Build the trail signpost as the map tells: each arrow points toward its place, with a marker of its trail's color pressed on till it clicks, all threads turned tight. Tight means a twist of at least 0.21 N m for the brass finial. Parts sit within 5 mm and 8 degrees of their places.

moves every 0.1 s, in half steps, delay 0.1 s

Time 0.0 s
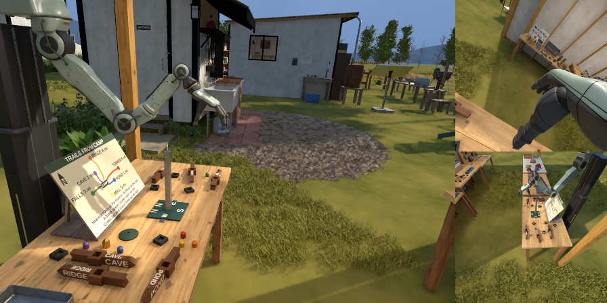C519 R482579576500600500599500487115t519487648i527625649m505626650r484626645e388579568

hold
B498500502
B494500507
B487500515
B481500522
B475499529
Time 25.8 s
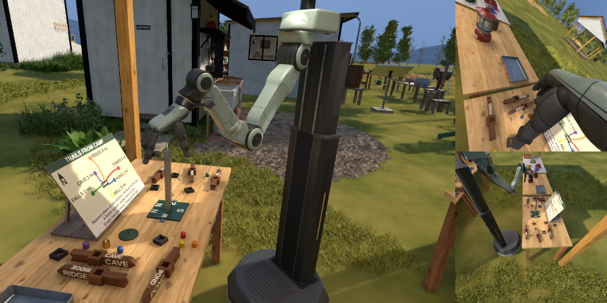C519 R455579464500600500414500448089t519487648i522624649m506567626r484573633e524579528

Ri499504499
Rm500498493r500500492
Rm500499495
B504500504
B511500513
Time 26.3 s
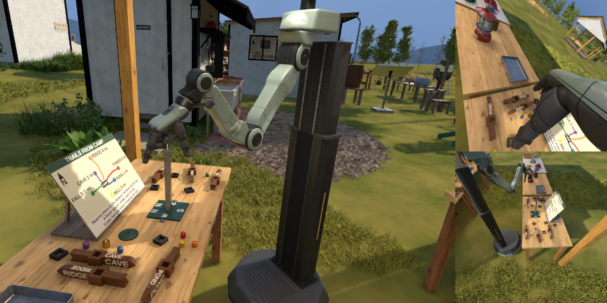C519 R455579464500600500414500448083t520487647i520624649m508553592r487548580e524579528

B520500525
R497504493 B528501536
B536502546
B542502552
B546503556
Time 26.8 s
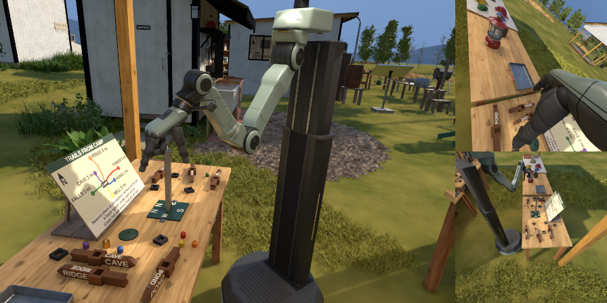C519 R457579444500600500420500440083t520487647i520625648m508552590r486548580e519579515

R501500498 B550503561
B552503562
B552504562
B552504562
B549503556
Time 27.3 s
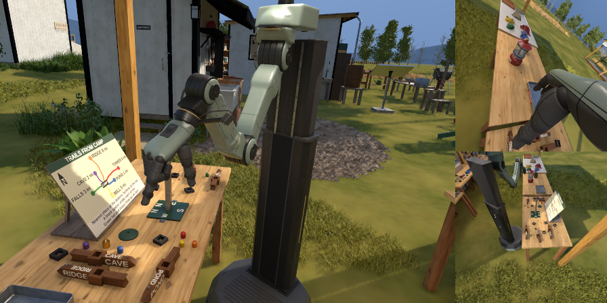C519 R471579401500600500436500423083t520487647i520625648m508552590r486548580e515579484

B545503550
B539503545
R501498504 B532502537
B524502526
B516501517
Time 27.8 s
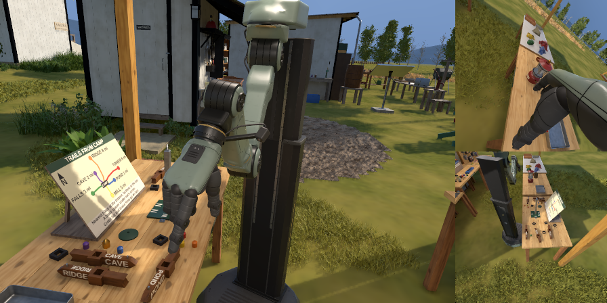C519 R489580367500600500452500412083t520487647i520625648m508552590r486548580e516579458

R498496505 B507501506
B502501498
B501501492
B503501484
B506501475
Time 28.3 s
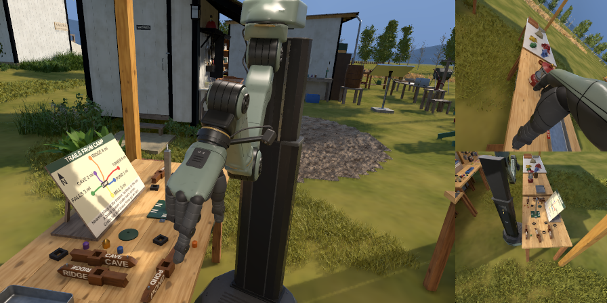C519 R490579363500600500454500411083t520487647i520625648m508552590r486548580e516579453

R495504496 B508501468
R495502499 B509501460
B510501454
B511500448
R498500501 B512500443
